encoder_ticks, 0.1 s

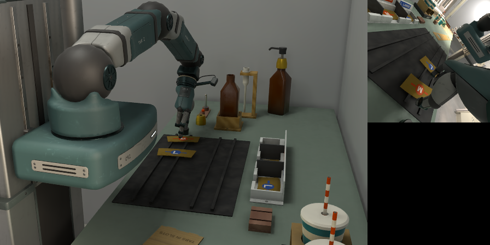R joints -88 73 48 96 171, 91 543 39, -10 -1 -100, 9 -100 0, 38, tips 15 11 124, 16 84 125, 7 43 74. Torso joints 647. Base. Camera 474 -734 526, -27 91 -33, 96 29 0
1049,2878,2599,3143,3991,38,15,11,124,16,84,125,7,43,74,647,0,0,2048

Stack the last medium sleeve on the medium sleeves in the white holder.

1050,2882,2595,3142,3990,38,15,10,124,16,84,125,7,43,74,647,0,0,2048
